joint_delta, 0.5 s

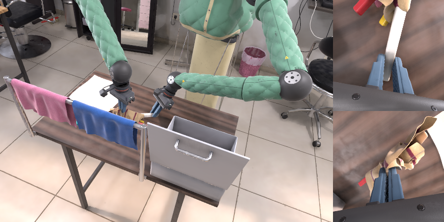R joints 96 18 -126 94 95 -56 76, 767 5 877, 0 0 -100, -6 -100 0, 3. L joints 70 42 -112 120 24 -59 78, 619 76 789, 46 -21 -86, -42 -91 0, 15. Torso joints 781. Camera 1330 587 1653, -62 -38 -69, -60 80 10

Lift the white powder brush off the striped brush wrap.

R501501502495501497493501 L501499499499505499498493
